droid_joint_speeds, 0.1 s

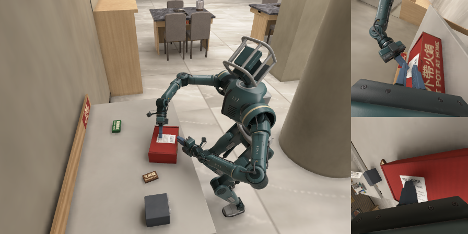R joints 88 26 -94 81 -76 50 64, 559 11 877, 17 59 -79, -21 -76 -61, 0. L joints 53 62 -81 118 42 8 117, 453 77 892, 49 -87 -9, -13 3 -99, 13. Torso joints 304. Base. Camera 658 1036 1810, -15 -78 -61, -98 19 -1

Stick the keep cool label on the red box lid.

[0.06, 0.02, 0.02, 0.06, 0.01, 0.04, 0.05, 1.00, 0.96, 0.30, -0.87, -0.24, -0.47, 0.54, 0.83, 0.88, 0.000, 0.000, 0.000, 0.00]
